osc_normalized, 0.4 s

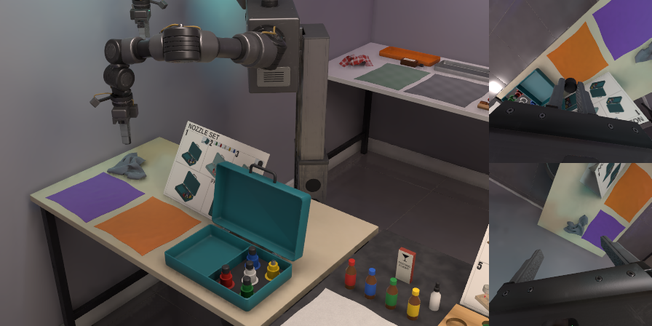R 521 -84 551, 0 0 -100, 0 100 0, 110. L 535 413 372, 0 0 -100, -6 -100 0, 23. Base. Camera 169 2212 1230, -1 -88 -47, -100 2 -2

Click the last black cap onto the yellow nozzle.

[0.004, 0.004, -0.002, 0.000, 0.000, 0.000, -1.00, 0.000, 0.000, -0.003, 0.000, 0.000, 0.000, 0.99, 0.169, 0.019, 0.375]
